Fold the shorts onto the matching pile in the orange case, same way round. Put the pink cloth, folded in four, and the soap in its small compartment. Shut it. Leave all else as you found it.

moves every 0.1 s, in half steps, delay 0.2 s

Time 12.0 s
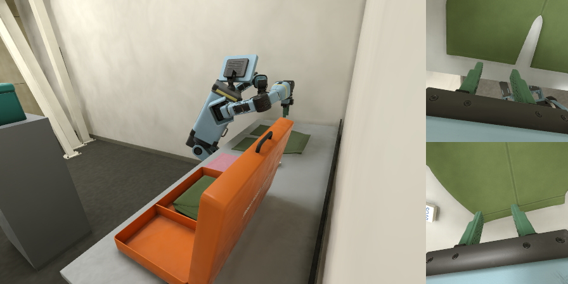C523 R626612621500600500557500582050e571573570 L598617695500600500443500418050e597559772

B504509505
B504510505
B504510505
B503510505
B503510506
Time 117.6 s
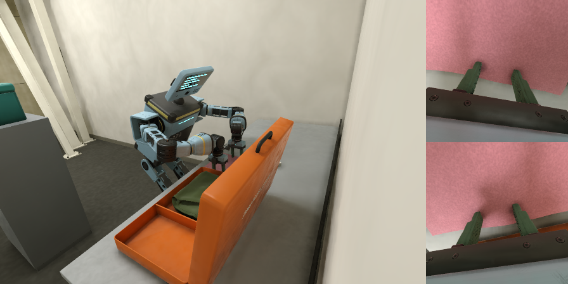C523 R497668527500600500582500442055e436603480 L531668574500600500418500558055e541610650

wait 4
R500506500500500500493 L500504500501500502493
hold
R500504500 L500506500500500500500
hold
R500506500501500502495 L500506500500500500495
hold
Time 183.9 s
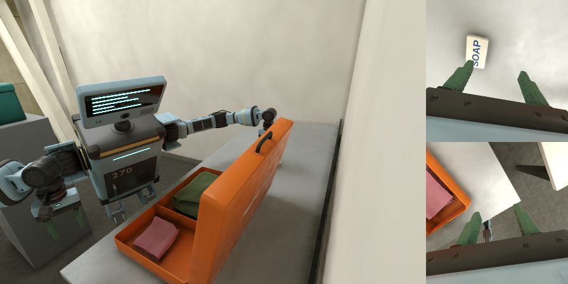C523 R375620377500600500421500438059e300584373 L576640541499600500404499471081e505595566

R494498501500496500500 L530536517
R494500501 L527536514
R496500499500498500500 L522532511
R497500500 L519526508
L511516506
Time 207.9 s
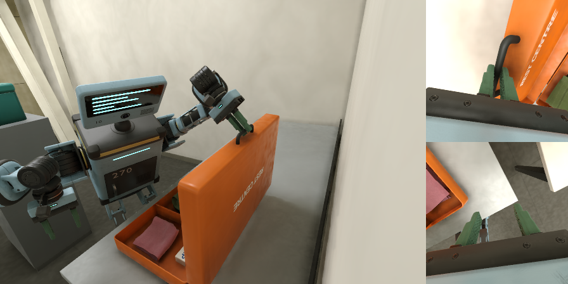C523 R373620377500600500423500436059e298585374 L521557408559572464438569538012e495555494

L477500512
L481502510499500502500
L485502506
hold
hold
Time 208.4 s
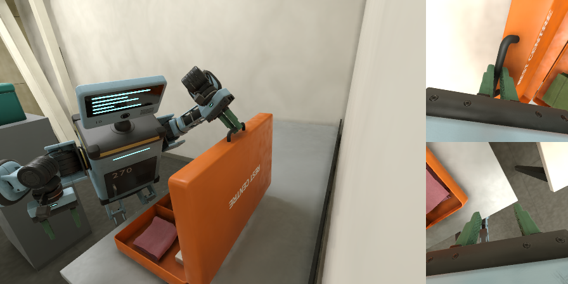C523 R373620377500600500423500436059e298585374 L515557411560571463439570537012e497554497

hold
L493504502
L486506504499500502500e501496508
L482508506
L478508508500500500500
L474510510
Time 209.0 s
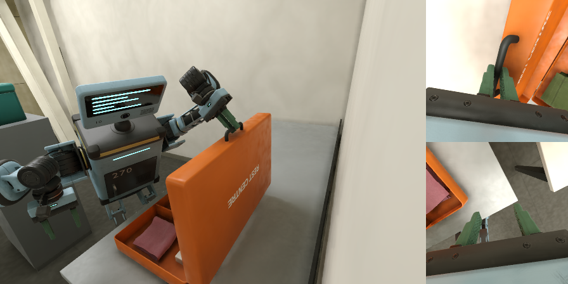C523 R373620377500600500423500436059e298585374 L513557413561571463440571536012e497553499

L473512511499502502500
L471512510
L470512511499500502500
L470514511
L470514511499500502500
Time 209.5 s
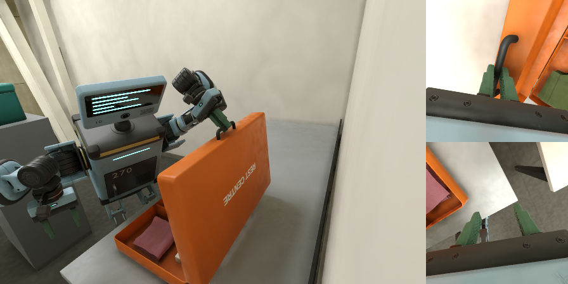C523 R373620378500600500423500436059e298585374 L506557417562569462441572536012e498553502

L471514510
L472516508499502502500
L475516508e501496508
L478516505
L483514502500500503500
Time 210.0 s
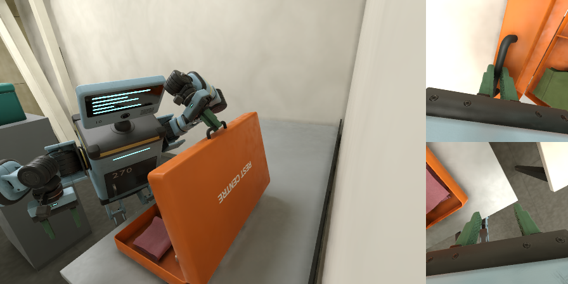C523 R373620378500600500423500436059e298585374 L498558422563567461443574535012e498552504

L487514500
L493512496
hold
hold
hold
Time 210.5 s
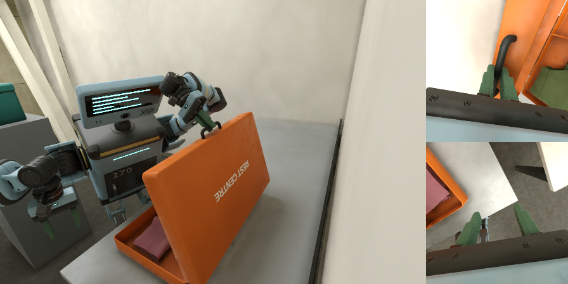C523 R373620378500600500423500436059e298585374 L494559424563567461443574535012e498551505

L497510495
L494510498500502503500
L492508501
L492508501502504501500
hold
hold
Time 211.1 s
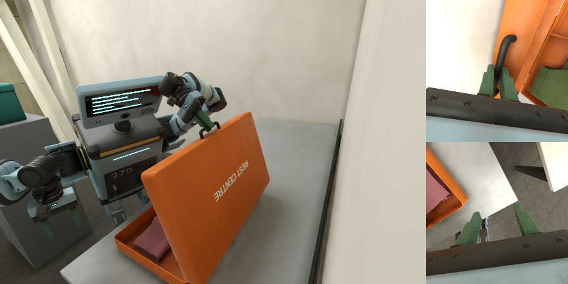C523 R373620377500600500423500436059e298585374 L493559425563567461443574535012e498551505

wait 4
L502504494 B499500500
L505504494 B498499500
L506504492 B497499500
L506504492 B496498500
L509504492 B496498500
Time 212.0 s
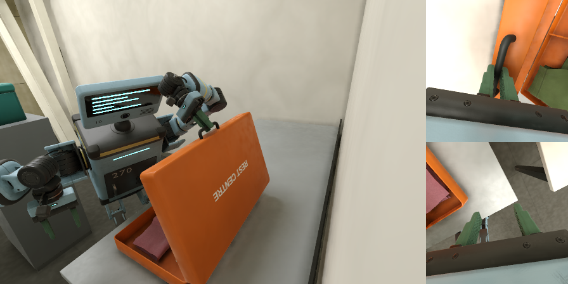C523 R373620378500600500423500436059e297585374 L492559425563567461443574536012e497551506

L510504490 B495497501
L513504487 B494497501
L516504487 B493497500
L516504487 B492497500
L517506486 B491496500
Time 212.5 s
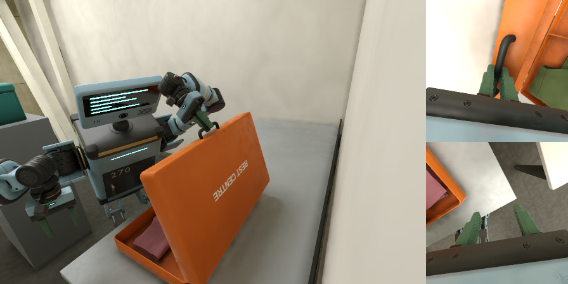C523 R370620379500600500424500436059e294585375 L492559425562567461443574536012e495552507

L520506485 B490495501
L521506484 B490495501
L522504482 B489495501
L524504484 B488495500
L524506484 B488495500
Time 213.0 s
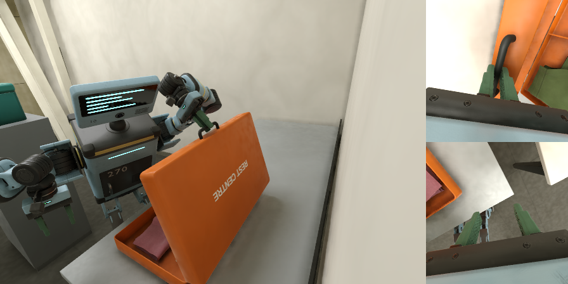C523 R365620382500600500424500435059e289585378 L492559425563567461443574536012e490553509

L524506484 B487494501
L527506480 B487494501
L527504481 B487494501
L529504480 B486494501
L529506480500502500500e499502494 B485494501
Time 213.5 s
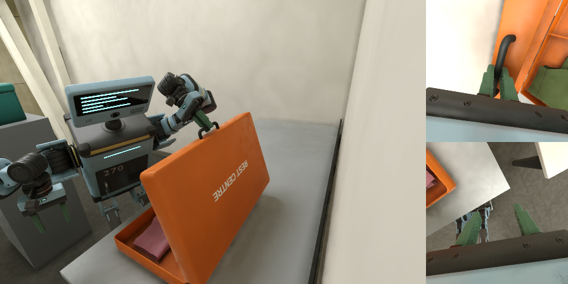C523 R358620385500600500424500435059e283585381 L492559426563567461443574536012e483555511

L529506480e499502494 B485493500
L531506482e499504492 B485493500
L531504479 B485493501
L529504478 B485493501
L531506479 B484493501
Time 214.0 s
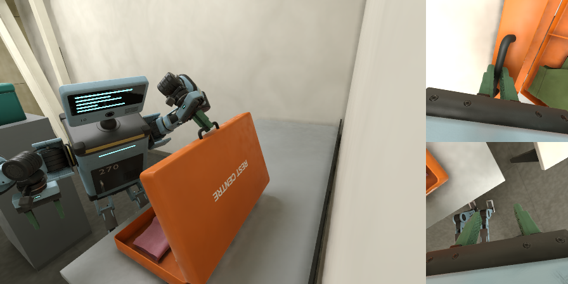C523 R351620389500600500424500435059e275585385 L492559426562567461443574536012e475556514

L531506479 B484493501
L531506479 B485493501
L532504477 B485493501
L531504479 B485493501
L530506480 B485493501
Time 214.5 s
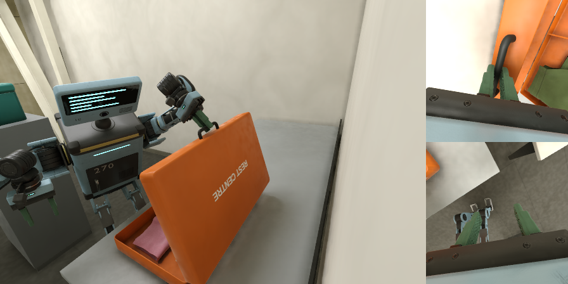C523 R343620393500600500424500435059e267585389 L492559426562567461443574535012e466557515

L530506481 B485494500
L530506481 B485494500
L528506479 B486494501
L527506481500502500500 B487494501
L527504481 B487494501
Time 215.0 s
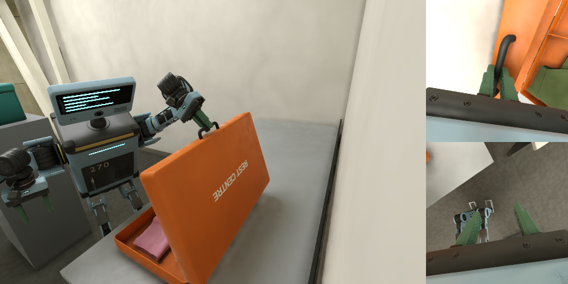C523 R335620397500600500424500435059e259585393 L492559426563567461443574535012e456558515

L526506482 B487494501
L524506484 B488494501
L524504484 B489495500
L524504484 B489495500
L520506486 B490495500
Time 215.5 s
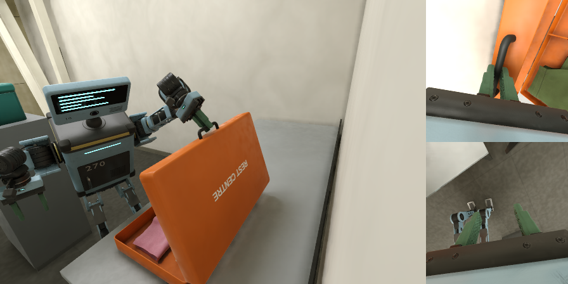C523 R328620401500600500425500434059e253585396 L492559426562567460443574535012e447559514

L517506486 B490496501
L516506485 B491496501
L516504487 B492496500
L515504489 B493497500
L512504489 B494498500
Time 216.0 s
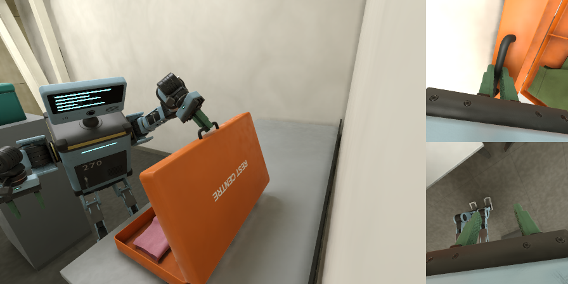C523 R323620403500600500425500434059e248585398 L492559426562567460443574535012e440559513

L509504489 B495498500
L509504489 B496498501
L507504492 B496498501
L505504494
L504504495 B498499500
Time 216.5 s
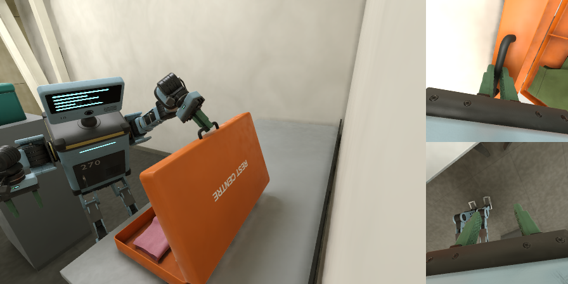C523 R321620405500600500425500434059e245585399 L492559426562567460443574535012e435559511

hold
hold
hold
L495502503
L485504508
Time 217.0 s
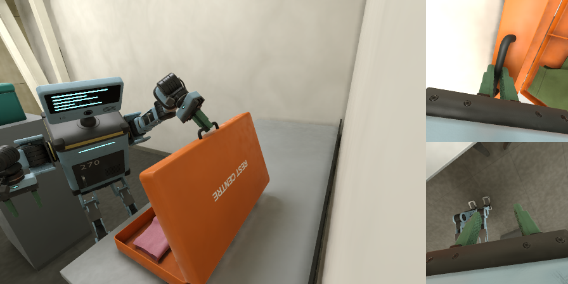C523 R320620405500600500425500434059e245585400 L492559426562567460443574535012e434559511

L481506513
L477508514500500500500
L472510518
L470512519
L469514521502500501500
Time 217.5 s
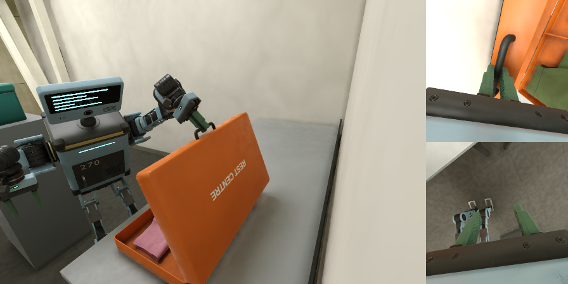C523 R320620405500600500425500434059e245585400 L487561429563567460443575535012e440560518

L465516522
L464518524
L464520524
L464522524e512502529
L462524526
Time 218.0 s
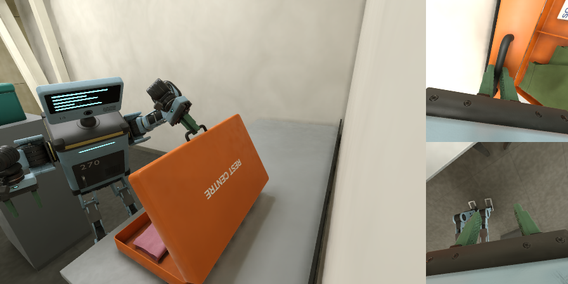C523 R320620405500600500425500434059e245585400 L478565435563566460443575535012e445562526

L462526526
L464526524
L466526524503500503500
L468526522
L469528521
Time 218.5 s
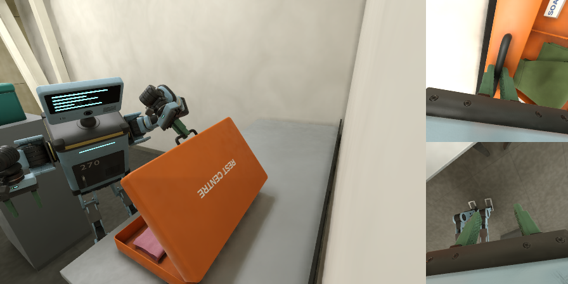C523 R320620405500600500425500434059e245585400 L467571442563567460443575535012e448564533

L472528521
L474526518
L477524517503500503500
L478522516e503502508
L483520514e502500507
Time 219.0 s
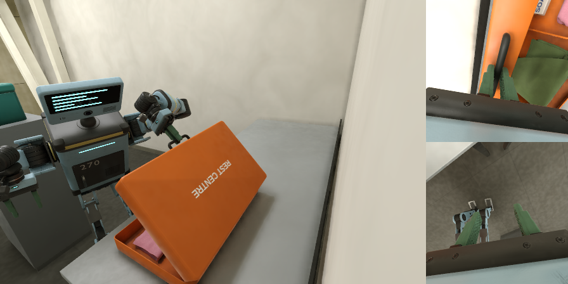C523 R320620405500600500425500434059e245585400 L459579447562567461442574535012e450567536

L485518511e502500507
L489514509
L495508506
hold
hold
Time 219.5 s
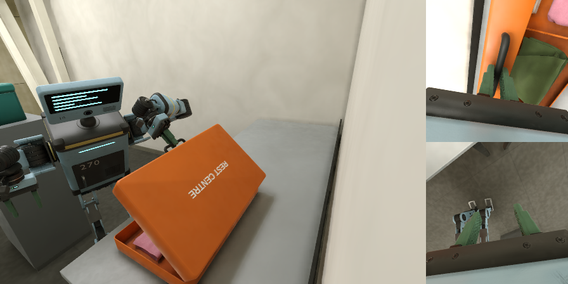C523 R320620405500600500425500434059e245585400 L454583450562568461442573535012e451567538

hold
L499504504503500500500
L493510508504500501500
L488516511
L485522511
L481524513504500501500
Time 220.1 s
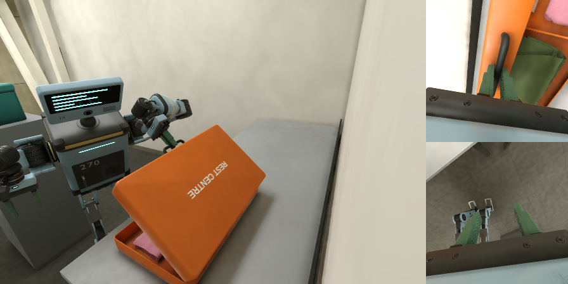C523 R320620405500600500425500434059e245585400 L452585451561569461441573536012e451568538

L480528514
L480532514
L477534514
L477536514504502501500
L477538514
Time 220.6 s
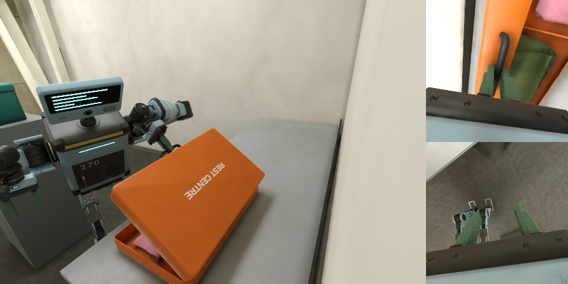C523 R320620405500600500425500434059e245585400 L447593454561570462441572536012e453571539

L477542514
L478544516504500501500
L478544516e501506498
L480544514503500503500e501508498
L481542513
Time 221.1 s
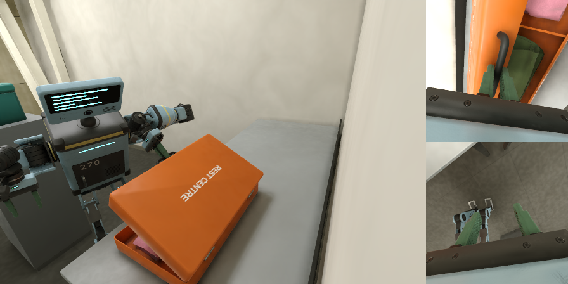C523 R320620405500600500425500434059e245585400 L440604458560571463440571538012e454575539

L481544513504500501500
L484542513504500501500
L485540511504502501500
L487538510504502501500
L488536508504500501500
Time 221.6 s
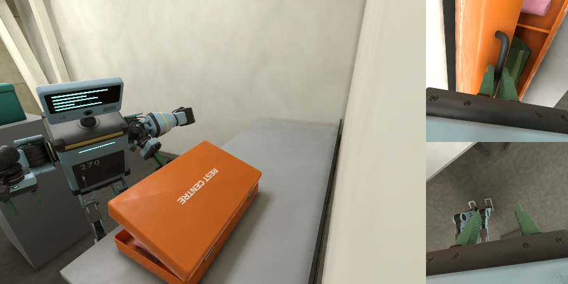C523 R320620405500600500425500434059e245585400 L435616461559572463439569538012e455580538

L491534508503500503500
L492528506
L495524506504500501500
L495518506
L497510503
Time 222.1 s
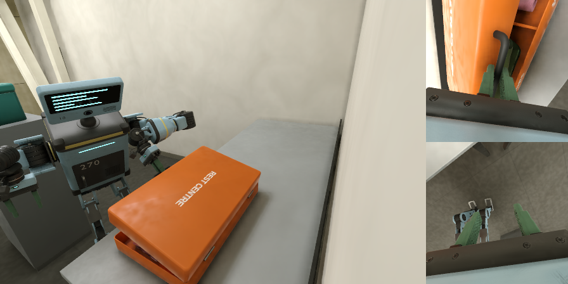C523 R320620405500600500425500434059e245585400 L432625463557574464437568539012e455585537

hold
hold
L499504502
L497512503
L496518505503502500500e501500498
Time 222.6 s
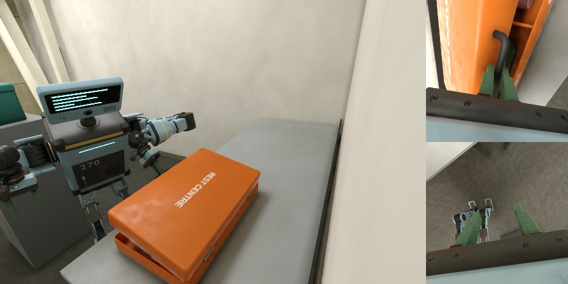C523 R320620405500600500425500434059e245585400 L432628464557574465437567539012e455585537

L495522503
L493524505
L493528505503500503500
L493530505
L495528503
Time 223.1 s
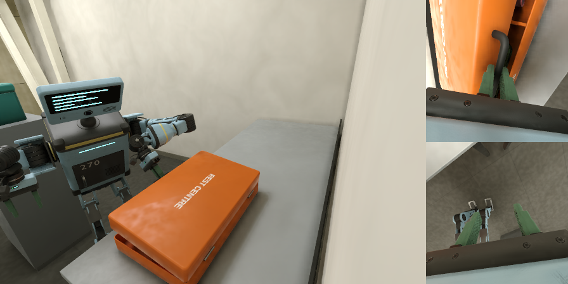C523 R320620405500600500425500434059e245585400 L430634464556575465436566539012e455588536

L495526503504502501500
L496524502
L497520503
L499514502
L499508502
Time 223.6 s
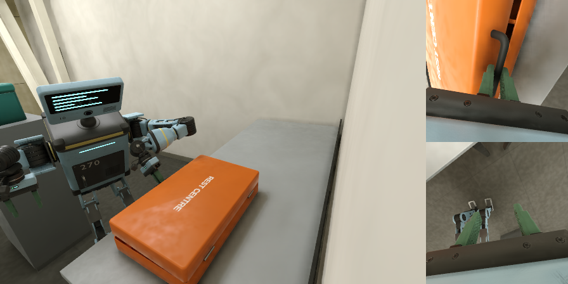C523 R320620405500600500425500434059e245585400 L429642465555576465436565540012e456592535

hold
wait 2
L499500502
L499502502503500500500
L499504502
L499504502
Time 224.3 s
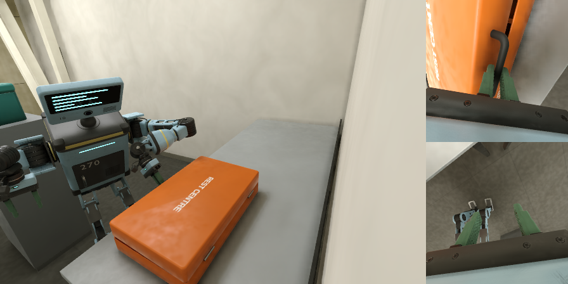C523 R320620405500600500425500434059e245585400 L429643465555576466436565540012e456593535

L499504502
L499504502
L499504502
L499504502
L499504502
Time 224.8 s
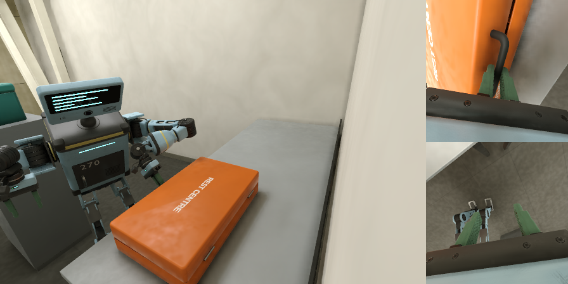C523 R320620405500600500425500434059e245585400 L429645465555576466435565540012e456594535

L499504502
L499504502
L499504502503500500500
L499504502
L499504502
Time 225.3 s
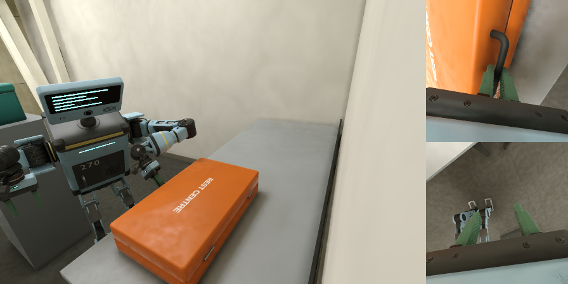C523 R320620405500600500425500434059e245585400 L429646465555576466435565540012e455595535

L499504502503502500500
L499502502
L499504502
L499506502
L499508502
L500498500
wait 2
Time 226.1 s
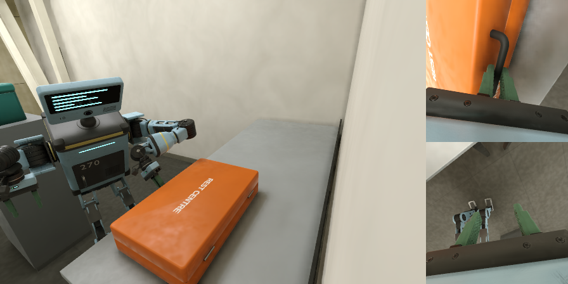C523 R320620405500600500425500434059e245585400 L429647465555576466435565540012e455596534

L500500500501500498500
hold
hold
L499500502503502500490
hold
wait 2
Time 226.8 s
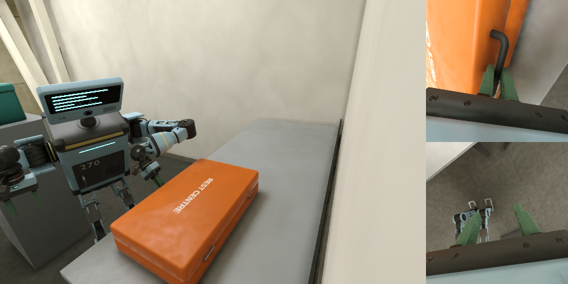C523 R320620405500600500425500434059e245585400 L429647465555577467435564541012e455596534

L500500500500500500514
hold
L499500502501502498504
hold
L498498499
hold
L500498500500500500505
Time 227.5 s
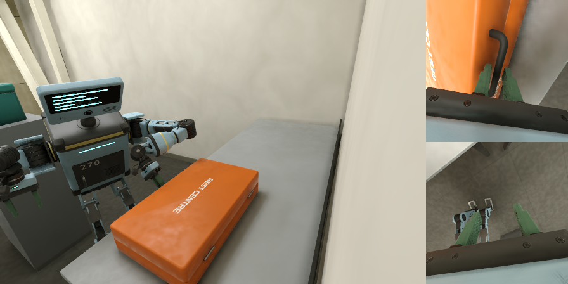C523 R320620405500600500425500434059e245585400 L429647466555576466436564541021e455596534

L499498502
L495494503
L486486507
L481476510502500501507
L480466514
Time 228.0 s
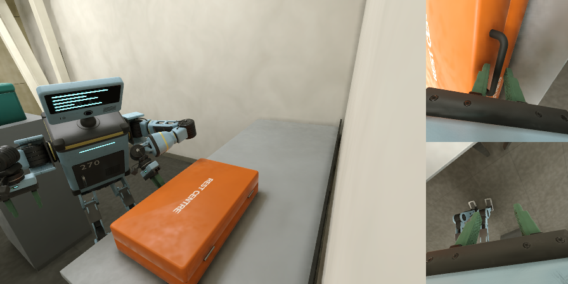C523 R320620405500600500425500434059e245585400 L427646466555576466436564541026e455595534

L483460517503500505521
L487448521508498515500
L491440526515498526527
L492436530516498530500e506460539
L494436534516500530522
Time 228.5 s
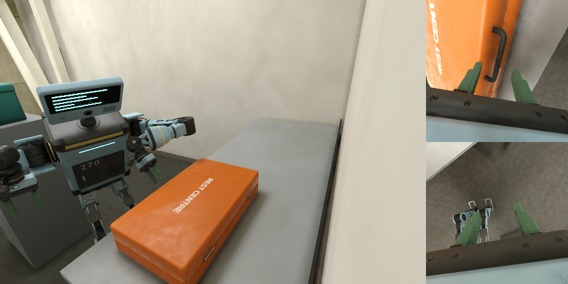C523 R320620405500600500425500434059e245585400 L423634471549582471430557544061e456588537

L496438539516500527500
L497442540514500523514
L500446540513500519500e499472538
L501452538511500518508e495460543
L503458534510500513500
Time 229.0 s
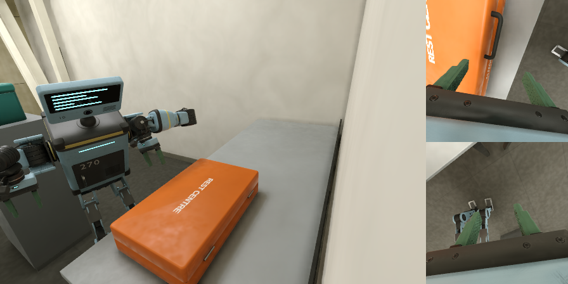C523 R320621405500600500425500434059e245585400 L421617481526595483419531550102e456580548

L503468527506500511500
L501486514
L500496503
L500500500
hold
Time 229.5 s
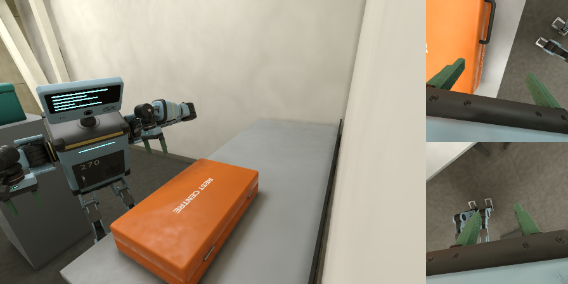C523 R320620405500600500425500434059e245585400 L422609488516598489417519552110e456576554

hold
hold
hold
hold
hold
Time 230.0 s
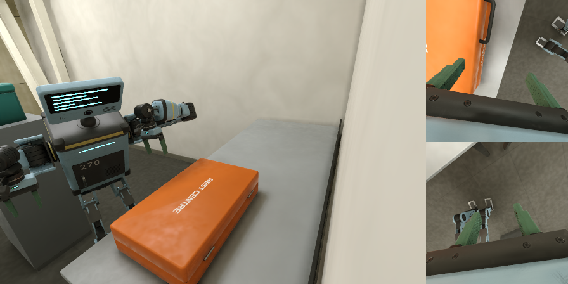C523 R320620405500600500425500434059e245585400 L422609488516598489417520552110e456576554

hold
hold
hold
hold
hold
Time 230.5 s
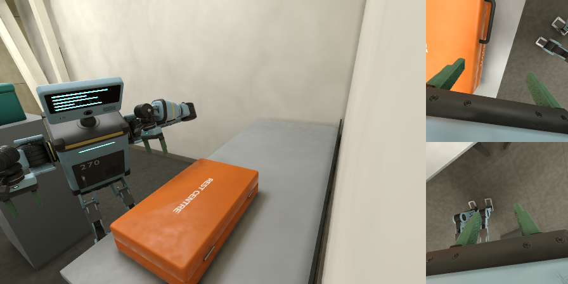C523 R320620405500600500425500434059e245585400 L422609488516598489417520552110e456576554

done
